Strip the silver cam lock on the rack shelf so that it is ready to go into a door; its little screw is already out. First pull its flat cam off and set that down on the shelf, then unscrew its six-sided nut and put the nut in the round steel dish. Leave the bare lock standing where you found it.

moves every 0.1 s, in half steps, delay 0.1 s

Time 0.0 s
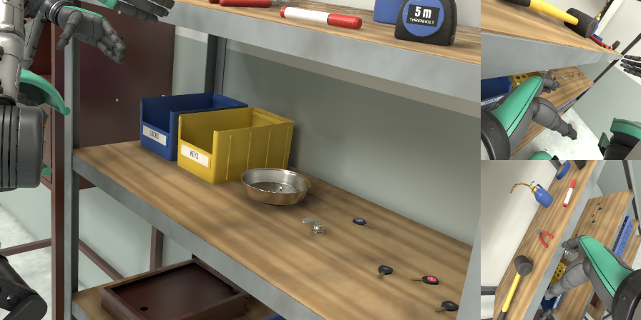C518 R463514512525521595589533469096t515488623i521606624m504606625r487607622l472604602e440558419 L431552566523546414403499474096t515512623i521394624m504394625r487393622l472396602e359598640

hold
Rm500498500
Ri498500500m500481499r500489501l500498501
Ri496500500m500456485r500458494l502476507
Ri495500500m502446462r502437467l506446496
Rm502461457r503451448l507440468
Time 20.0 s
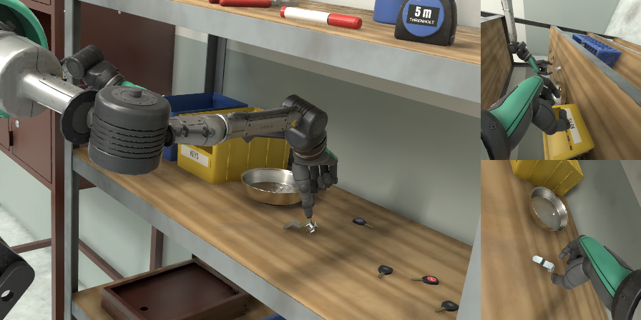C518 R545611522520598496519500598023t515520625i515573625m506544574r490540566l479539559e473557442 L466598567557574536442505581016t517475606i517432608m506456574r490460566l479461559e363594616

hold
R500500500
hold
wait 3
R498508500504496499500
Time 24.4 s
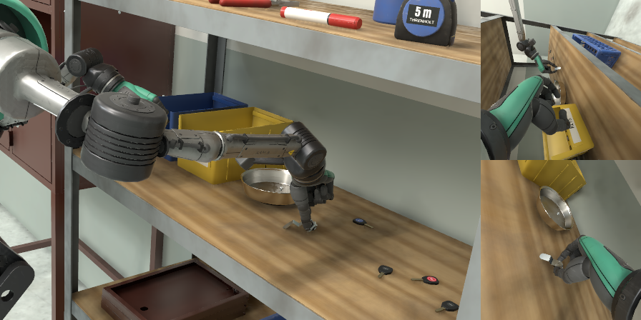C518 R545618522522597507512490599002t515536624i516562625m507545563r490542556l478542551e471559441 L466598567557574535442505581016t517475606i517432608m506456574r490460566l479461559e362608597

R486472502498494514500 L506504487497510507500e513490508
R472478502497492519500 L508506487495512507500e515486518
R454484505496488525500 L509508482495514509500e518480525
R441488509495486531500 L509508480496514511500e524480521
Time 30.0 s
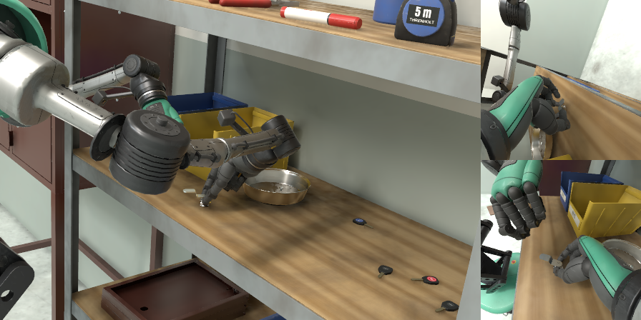C518 R496619544451587490481500598004t515535625i516562625m507545563r490542556l478542551e477569459 L475607548538592501483506598016t517475606i517432608m506456574r490460566l479461559e383593601

Rt500498500i500502500
Rt500497500i500503500
Rt500488500i500510500m500499504r500500503l501498502
Rt500485499i500514500m500498507r500499504l500499503
Rt500490500i500508500m500498507r500498507l501498506
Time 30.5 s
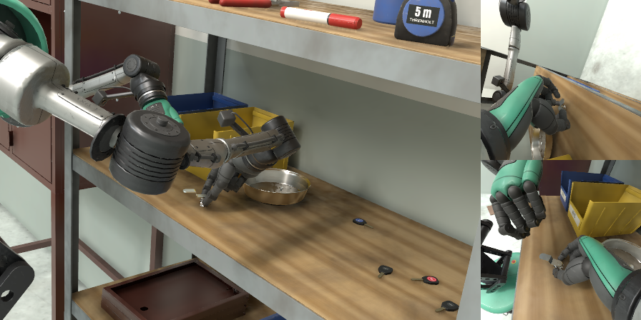C518 R496619544451587490481500598011t515530625i516568625m507544564r490542557l478541551e477569459 L475607548538592501483506598016t517475606i517432608m506456574r490460566l479461559e383593601

Ri499501500m500500506l500500504
R500498500i499497500m500501504r500500503l500500502
Rt500501500r500500502l500500502
R500498500500506502500m500500502r500500502 L502502500500500502500
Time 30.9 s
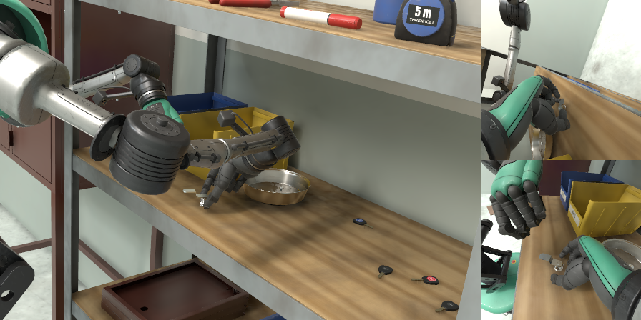C518 R496619544451587490481500598024t515520625i515575625m507543573r490540563l478540557e477569459 L475607548538592501483506598016t517475606i517432608m506456574r490460566l479461559e383593601

R500498498501514504500 L506504497499500504500
R499500496501524508500r500500502l501500501 L509506493499500508500
R501500496504532510500 L509506491499500508500
R501502496502536512500 L511506490497500509500
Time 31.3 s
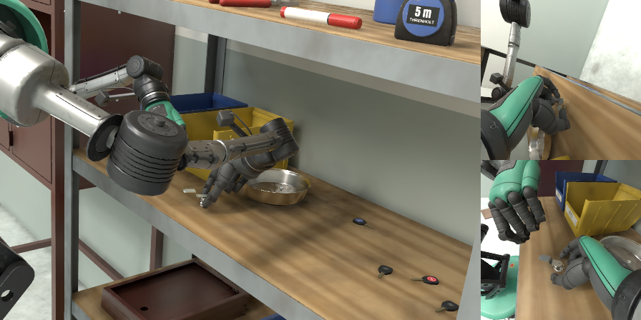C518 R496619544448585495490500599023t515520624i515574625m507543574r490540565l478540559e476569456 L476608548536593500483506598016t517475606i517432608m506456574r490460566l479461559e385592600

R501502496502538512500l500499501 L511506490497500509500
R500502498502538512500 L511506490497500509500
R500502498502538512500 L511506492499500508500
R499502496502538512500 L511506492499500508500
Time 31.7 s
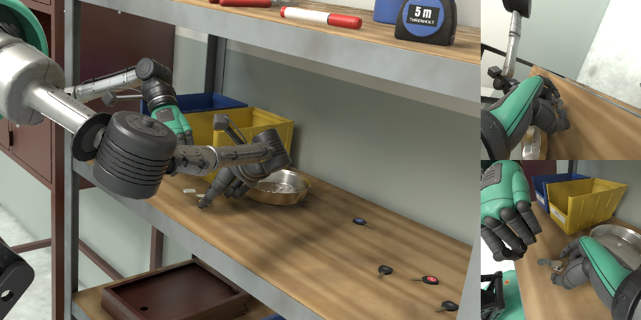C518 R496619544442581511516498599023t515520624i515574625m507543574r490540566l478539560e473567448 L478610546530596499482506598016t517475606i517432608m506456574r490460566l479461559e388590598

R499502496504538512500 L511506492497500509500e517484495
R499502496504534510500 L509506493497500507500e516482499
R498500498501526508500 L509504494499500506500e514480502
R498500498501516504500 L505504495e510486500
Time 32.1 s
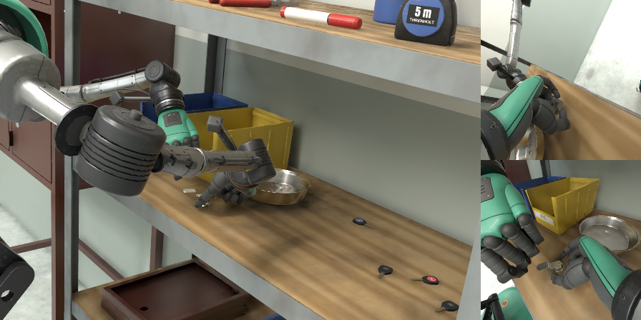C518 R496620544441576528541499591023t515520624i515574625m507543574r490540566l478539560e470563440 L480611544524597498482507598016t517475606i517432608m506456574r490460566l479461559e391587597

R498502500500508502500 L504500497498500502500
R500502500
hold
hold
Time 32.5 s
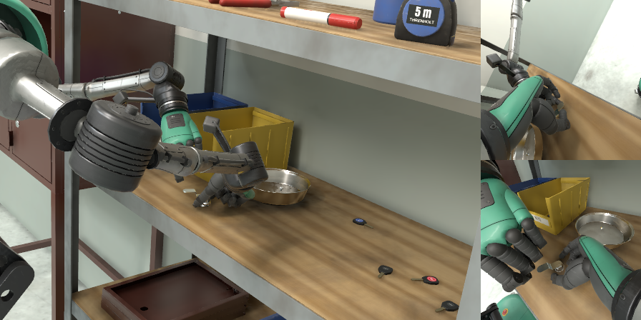C518 R496620544441574533548500587023t515520624i515574625m507543574r490540566l478539560e469562439 L481611543522598497482507598016t517475606i517432608m506456574r490460566l479461559e393585597

hold
R500498500t499505500i500495500
R502496498
R504496497t500505500i500495500
Rt500505500i500495500
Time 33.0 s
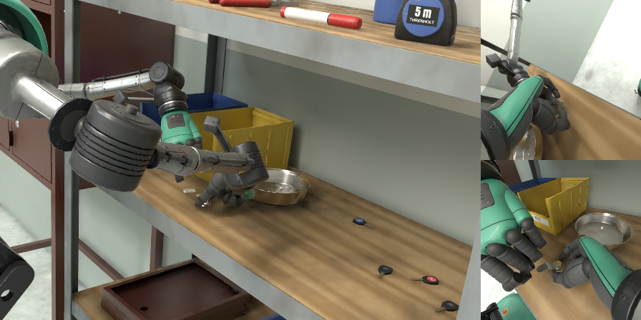C518 R496620543441574533548500588017t515525624i515570625m507543574r490540566l478539560e469561439 L481611543522598497482507598016t517475606i517432608m506456574r490460566l479461559e393585597

Rt500504500 L500500500
Rt500504500i500495500
Rt500504500i500495500
Rt500504500i500495500
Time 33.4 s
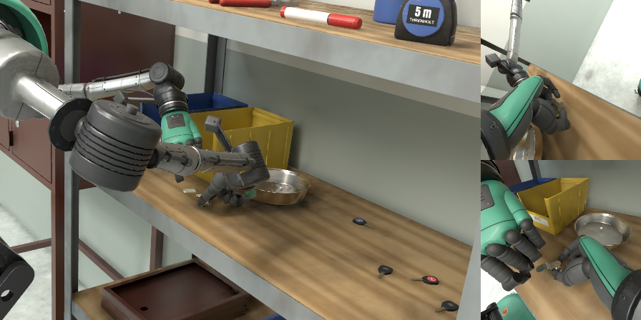C518 R496619543441574533548500588009t515530624i515564625m507543574r490540566l478539560e469561439 L481612543522598497482507598016t517475606i517432608m506456574r490460566l479461559e393585596

Rt500505500i501495500
Rt500502499i500497499
R500504500t501508497i502492497m500500498r500500498l501501498
R500508500t501513495i502487495m500500497r500500497
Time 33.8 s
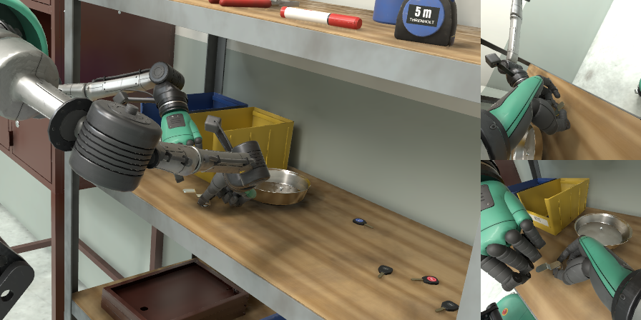C518 R496619543441574533548500588006t515531625i515562626m507543574r490540566l478539560e469561439 L481612543522598497482507598016t517475606i517432608m506456574r490460566l479461559e393585596

R500512500t501515495i502486495m500500497l501500497
R498512498t501516495i502486495m500500497r500500497l501500497
Rt500517495i502486495m500500497r500500497
Rm500500497r500500497l500500498
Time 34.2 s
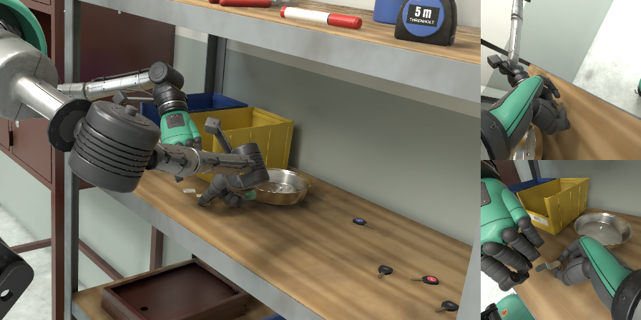C518 R496620543442574533548499587004t516533624i516560625m507543570r490540563l479539556e469562439 L480611543522598497482507598016t517475606i517432608m506456574r490460566l479461559e393585596

Rt500516495m500500497r500500497l500500498
hold
Rm500500497r500501497l500501498
hold
Rm500500497r500501498l500501498
L508504499
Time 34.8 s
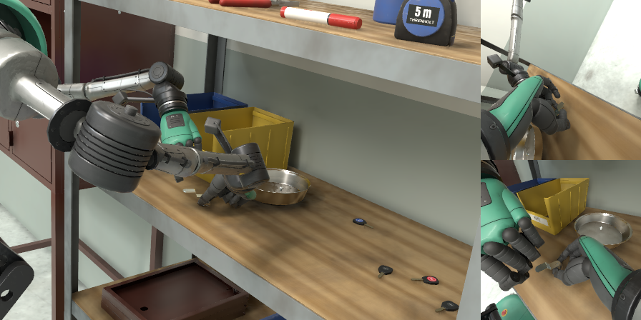C518 R496620543442574533548499587004t516533624i516560625m507544565r490541558l478540553e469562439 L480611543522598497482507598016t517475606i517432608m506456574r490460566l479461559e393585596

L519510493500498500500e512484502
Rt499516495m500501499r500501499l500501499 L528516487500496500500e518474501
L532518487500496500500e520472499
L529518489500496500500e517478495
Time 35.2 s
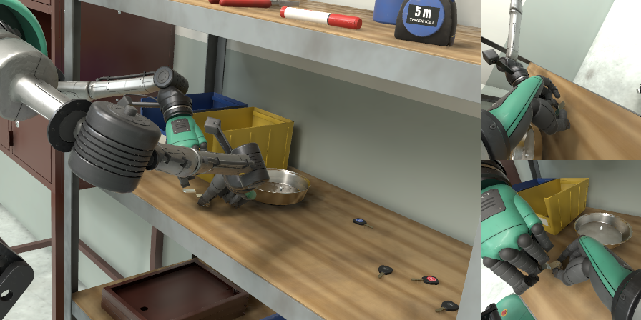C518 R496620543442574533548499587004t516533624i516560625m507544563r490542557l478541551e469562439 L484614541522598498480507598016t517475606i517432608m506456574r490460566l479461559e395583596

Rr499501499 L519518495e512486496
L512516498e506492499
L508516501e502494502
L506514501e501494504
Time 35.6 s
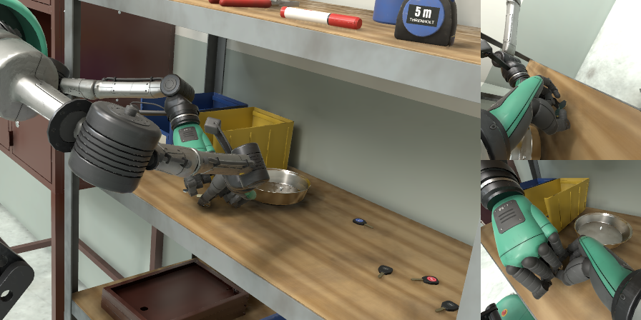C518 R496620543442574533548499587005t516533624i516560625m507545563r490543556l478542551e469562439 L488617540522598498479507598016t517475606i517432608m506456574r490460566l479461559e398579595

R500510500 L504508501e501492504
Le499490508
hold
hold
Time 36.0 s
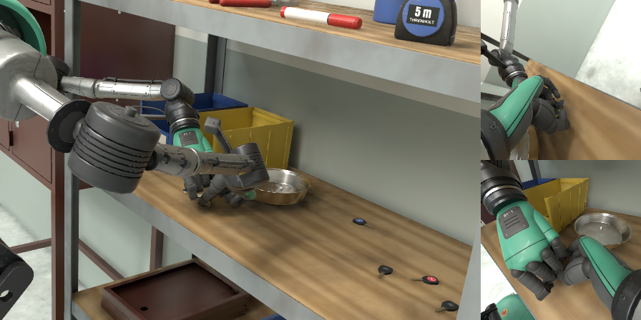C518 R496620543442574533548499587004t516533624i516560625m507545563r489543556l478542551e469562439 L488619540522598498479506598016t517475606i517432608m506456574r490460566l479461559e398578596

R500512500 L505502503e499494504
hold
hold
R500514502
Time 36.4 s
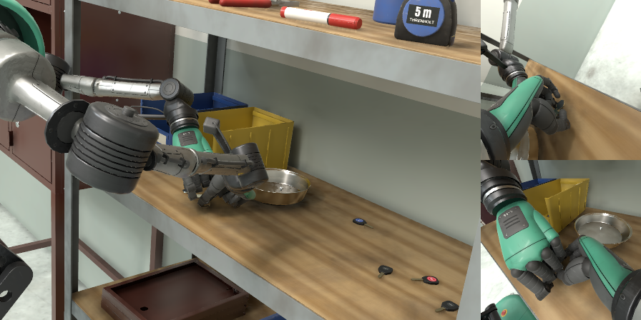C518 R496620543442574533549499587004t516534624i516561625m507545563r489543556l478542551e469562439 L487619540522598498479506598016t517475606i517432608m506456574r490460566l479461559e398577597

L507502505500500500500e497510494
Le493528481
L502506502e490544465
Le489546457
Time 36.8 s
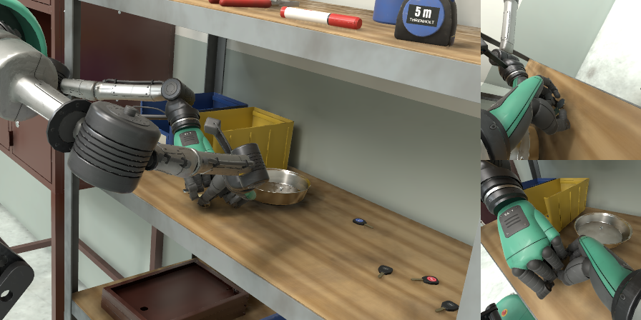C518 R496620543441574533548499587005t517532624i516559624m507545563r489543556l478542551e469562439 L488619540522598498479507598016t517475606i517432608m506456574r490460566l479461559e398579595

R500512498 Le492542451
R500510500 L500502500e494538448
R498510500 L502504502e493532444
R500510500 Le496524448
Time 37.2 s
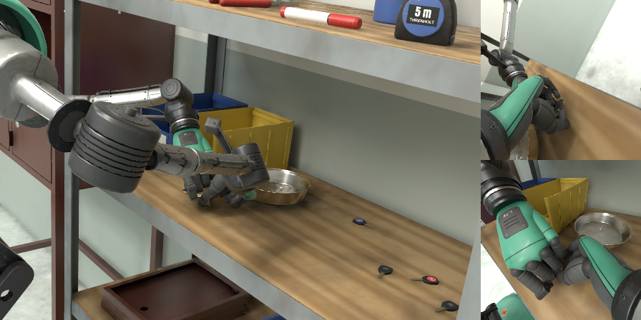C518 R496620543441574533548499588005t517532624i516559624m507545563r489543556l478542551e469562439 L488619540522597498479507598016t517475606i517432608m506456574r490460566l479461559e396588586

L502502500
L500502500
R498510500t497517494
hold
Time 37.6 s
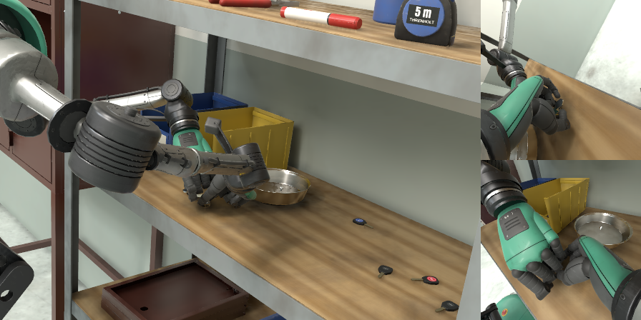C518 R496620543441574533548499588005t517532624i516559624m507545563r489543556l478542551e469562439 L488619540522597498479507598016t517475606i517432608m506456574r490460566l479461559e396591579

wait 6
L502500500i500501500
L506500497t501495500i501505500
L510500496
L510500496i501505500
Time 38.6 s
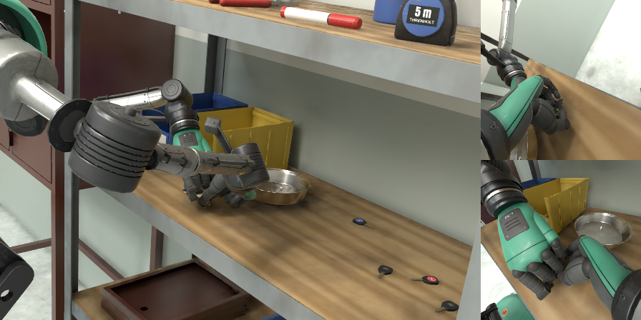C518 R496620543441574533548499588005t516532624i516560624m507545563r489543556l478542551e469562439 L488619540522597498479507598014t517474606i517433608m506456574r490460566l479461559e396591579

Lt500498500i500505500
Lt499503500i500505500
Li500505500
Li501505500
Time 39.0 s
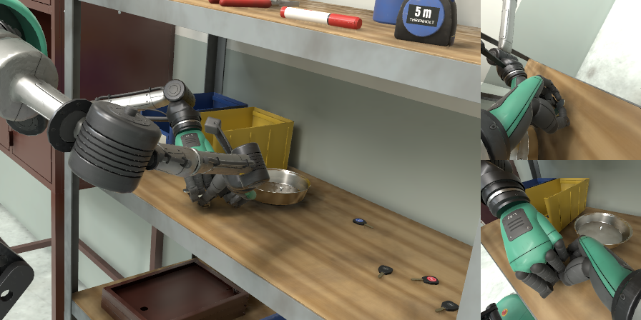C518 R496620543441574533548499588005t516532624i516560624m507545563r489543556l478542551e469562439 L489619540522597498479507598008t518471607i518440608m506456574r490460566l479461559e397590579

L500500502500500502500i501505500
Li501505500
Lt500499500i500501500
L502502500t501496499i500502498m500500499r500500499
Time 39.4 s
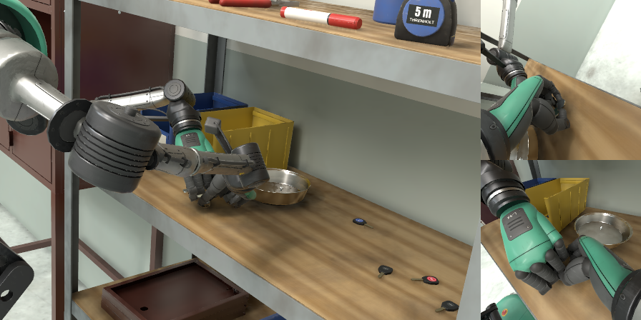C518 R496620543441574533548499588005t516532624i516560624m507545563r489543556l478542551e469562439 L489619540522598498479506598007t517474606i519446608m506457574r490460566l479461559e397590579

Lt501498500i500503499m500500501r499500500
Lt500495500i500503500m500500501
Lt500499500i500501500m500500501
Lt500497498i500502498m500500497r500500498l500500498
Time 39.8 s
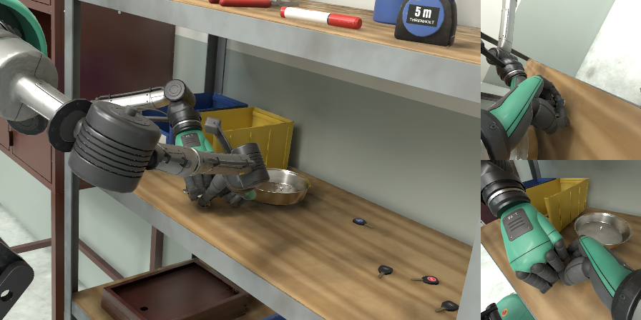C518 R496620543441574533548499588005t516532624i516560624m507545563r489543556l478542551e469562439 L489619540522598498479506598003t518470607i519448608m506457574r490460566l479461559e397590579

Lt500495498i501505498r500500497l501500497
Lt500496499i500504499l501500498
Lt500499499i500498500r500500499l501500500
Lt500504502i498488501m500500502r500500502l500500502
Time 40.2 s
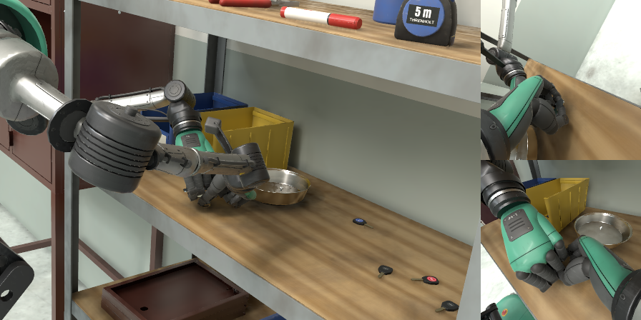C518 R496620543441574533548499588005t516532624i516560624m507545563r489543556l478542551e469562439 L489619540521598498479506598000t518467606i520451607m506457571r490460563l479461557e397590578

Lt500506501i498483501
Lm500500502r500500502l500500502
hold
Lr500500501
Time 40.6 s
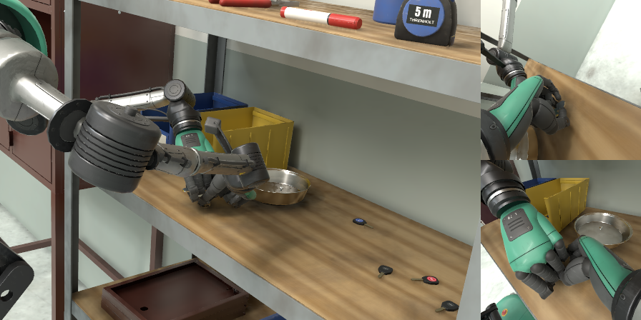C518 R496620543441574533548499587005t516532624i516560624m507545563r489543556l478542551e469562439 L489619540522598498479506598010t518472607i518436607m506457573r490460565l479461559e397590578

hold
hold
Le500498512
L500500502
L499500504e497498517
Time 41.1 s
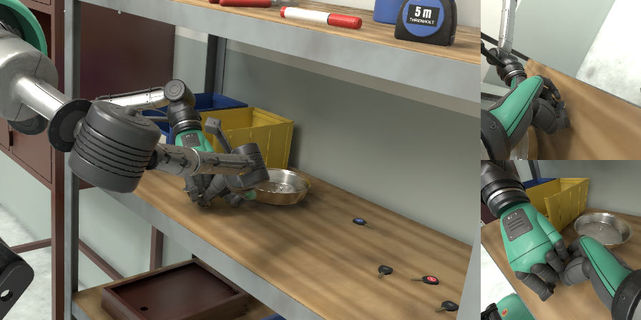C518 R496620543441574533548499588005t516532624i516560624m507545563r489543556l478542551e469562439 L489619540522598498479506598012t518472607i518434608m506457574r490460566l479461560e397590579

L496498503498500500500e497498517
L497496505e497496517
L497494505e497496517
L496490503e499496516
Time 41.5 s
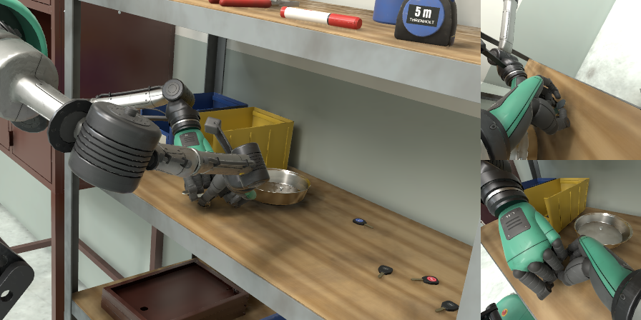C518 R496620543441574533548499587005t516532624i516560624m507545563r489543556l478542551e469562439 L488619540521598498479507597012t518472607i518434608m506457574r490460566l479461560e396589583

L496492503e499496516
L499494504e498494514
Le498494514
L500498502
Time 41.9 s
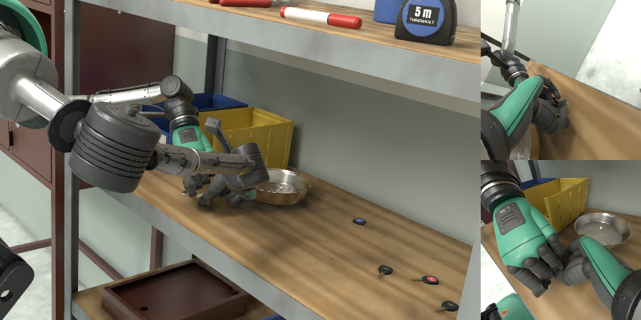C518 R496620543441574533548499588005t516532624i516560624m507545563r489543556l478542551e469562439 L487617541522598498479507597012t518472607i518434608m506457574r490460566l479461560e396588586

Le500494512
hold
hold
hold
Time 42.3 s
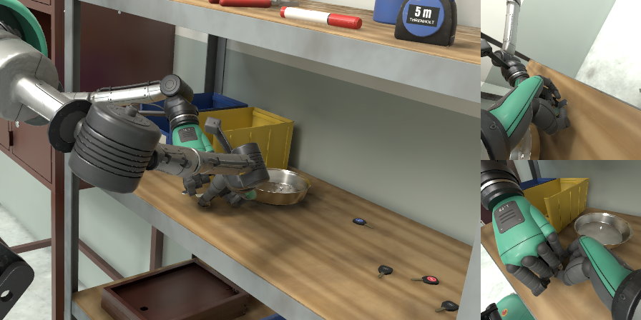C518 R496620543441574533548499588005t516532624i516560624m507545563r489543556l478542551e469562439 L487617541522598498479507597012t518472607i518434608m506457574r490460566l479461560e396587588

hold
Le497512482
L500502500e496522462
Le494524452
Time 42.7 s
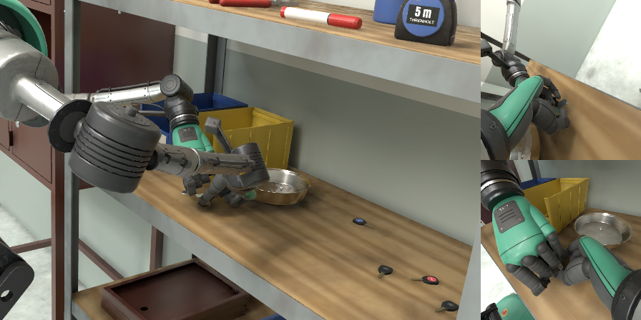C518 R496620543441574533548499588005t516532624i516560624m507545563r489543556l478542551e469562439 L487617541522598497479507597012t518472607i518434608m506457574r490460566l479461560e396588587

L502502500e496520450
Le498514460
hold
hold
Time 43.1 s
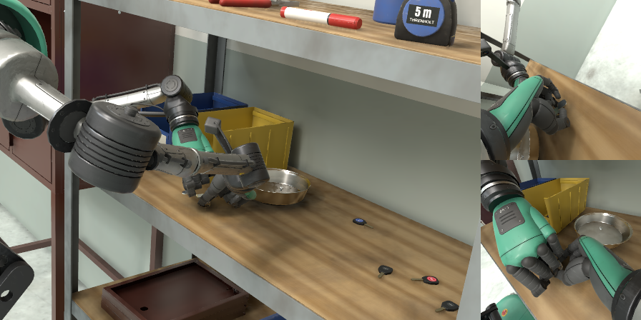C518 R496620543441574533548499587005t516532624i516560624m507545563r489543556l478542551e469562439 L487617541522598497479508597012t518472607i518434608m506457574r490460566l479461560e395592577

hold
L500504502504500489500t500496500i500503500e486512512
L498508500507498483500t500495500i501505500e475520524
L496508501504500487500
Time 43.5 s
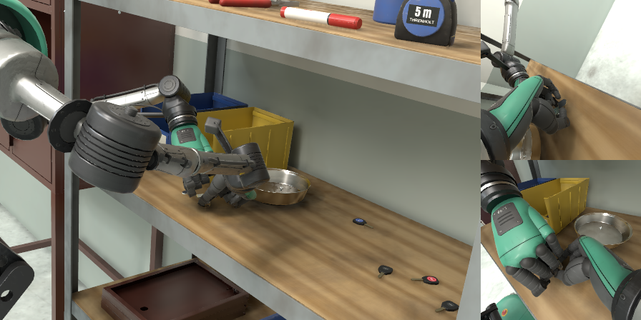C518 R496620543441574533548499588005t516532624i516560624m507545563r489543556l478542551e469562439 L488617541526597499479506598009t518470607i518435608m506457574r490460566l479461560e395593578

L498502500501500494500i501505500
Lt500498499i500505500
Lt500499500i500505500
Lt500500499i500501499
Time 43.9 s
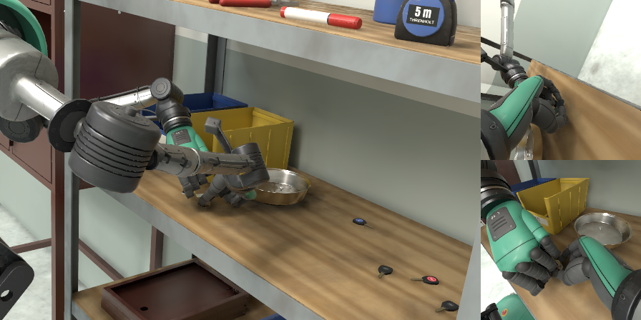C518 R496620543441574533548499587005t516532624i516560624m507545563r489543556l478542551e469562439 L487618541531595501479506598004t518468607i518441608m506457574r490460566l479461560e392595580

Lt500498498i500502498m500500498r500500497l500500498
Lt501496497i501503497m500500497l501500497
Lm500500497r500500497
Lt500496498i501505498m500500497r500500497l501499497
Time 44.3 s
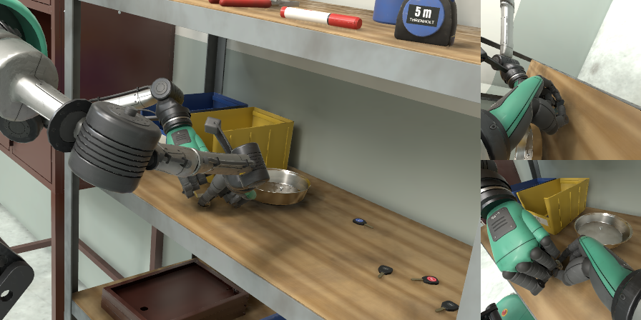C518 R496620543441574533548499587005t516532624i516560624m507545563r489543556l478542551e469562439 L487618541530595500479506598002t518467605i519441607m506457571r490460563l479461557e392595580

Lt500496499m500500497r500500497
Lm500500497r500500497l500500498
Li501506498m500500497r500499497l500500498
hold
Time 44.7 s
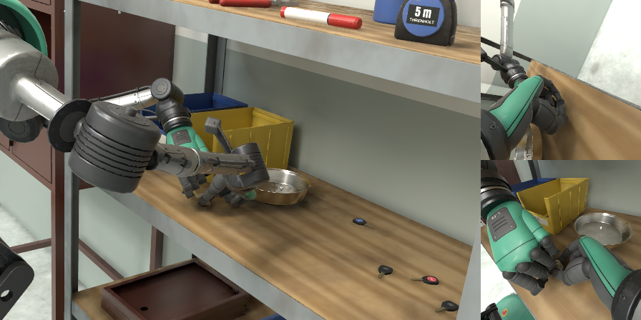C518 R496620543441574533548499587005t516532624i516560624m507545563r489543556l478542551e469562439 L487618541530595500479506598002t518466606i519441608m506457568r490460560l479460554e392595580

Lm500500497r500499497l500499498
L502502502
L505502503
Li501506497m500499498r500499499l500499499
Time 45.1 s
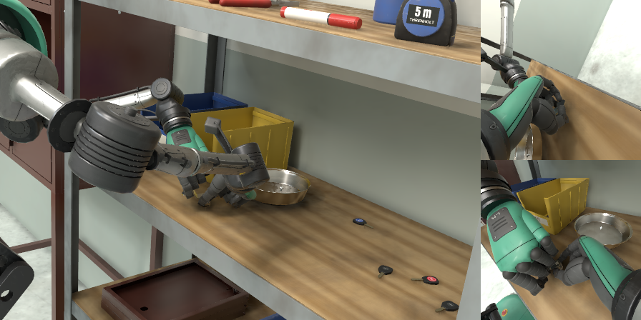C518 R496620543442574533548499587005t516532624i516560624m507545563r489543556l478542551e469562439 L487618541530595500479506598002t518466606i519442608m506457564r490459557l478459552e392595580

hold
hold
Lt500498499i500503498
Lt500500499i499500500m500501501r500501500
Lt500501500i500499500
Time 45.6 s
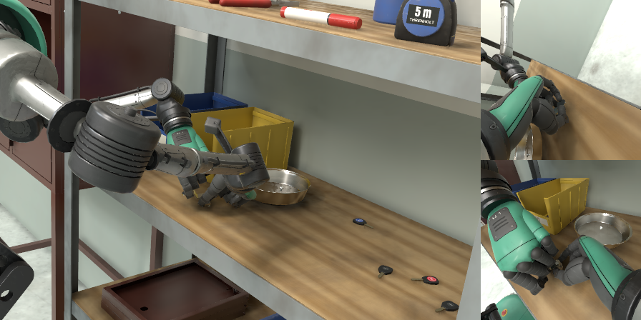C518 R496620543442574533548499587005t516533624i516560624m507545563r489543556l478542551e469562439 L487618541530595500479506598002t518466606i519442608m506456563r490458556l478458551e392595580

Lt500502500i500498500
Lt500503501i500498500
Lt500503500i500497500
hold
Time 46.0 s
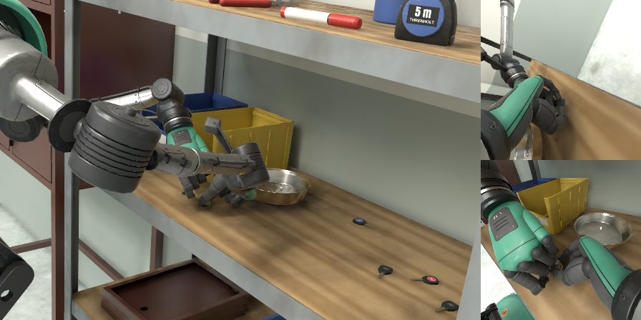C518 R496620543441574533548499587005t516533624i516560624m507545563r489543556l478542551e469562439 L487618541530595501479506598005t518469606i519439608m507457564r490459556l478458551e392595580

Li500497500m500500504r500500503l501502502
Li499498500m500500506r500501503l500501503
L500498502m500500506r500501507l501502506e502496510
Lm500500506e502494512
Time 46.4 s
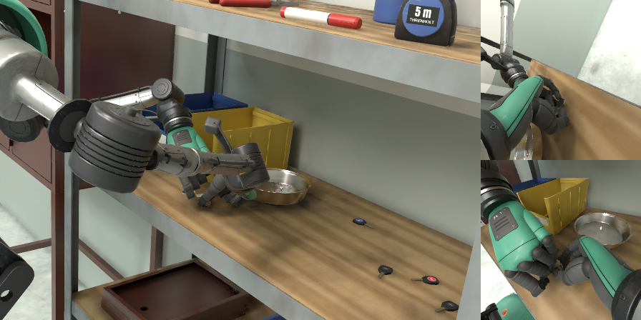C518 R496620543441574533548499587005t516533624i516560624m507545563r489543556l478542551e469562439 L487618541530595501479506598009t518470606i518436608m507457567r490460559l478460553e392595580

Ll500500503
Rt497517494i502487496 L502500500m500500503r500500502l500500502
L502500500r500500502l500500502
hold
hold
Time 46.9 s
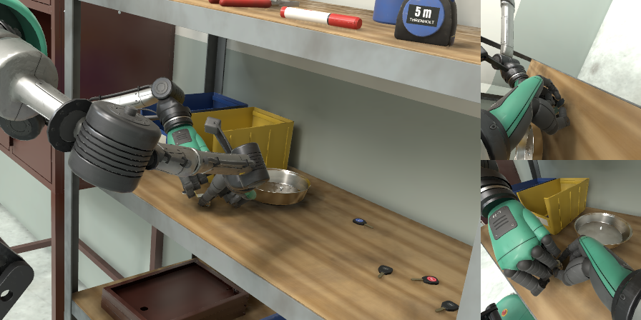C518 R496620543441574533548499587005t515533624i516560625m507545563r489543556l478542551e469562439 L487618541530595501479506598009t518470606i518436608m507457574r490460565l479461559e392594582

Lt499498501i500503500
L502498500t500495501i501505500e502496510
Li501505500e502494512
Lt500497500i501505500
Lt500500499i500501499
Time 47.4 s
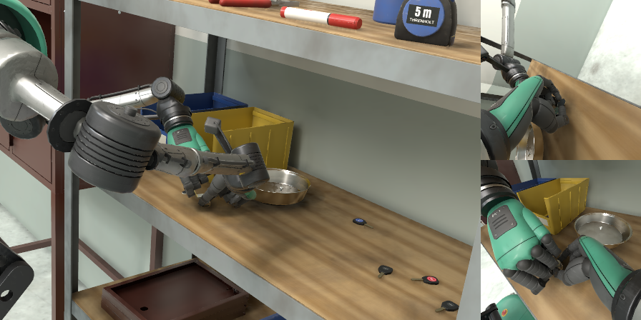C518 R496620543441574533548499587005t515533624i516560625m507545563r489543556l478542551e469562439 L487617541531595501479506598003t518467607i518440608m507457574r490460566l479461559e392593583

Li500502498
Lt500498497i500504497m500500497r500500498l500500497
Lt500497498r500500497l501500497
Lt500495498i501506498m500500497r500500497
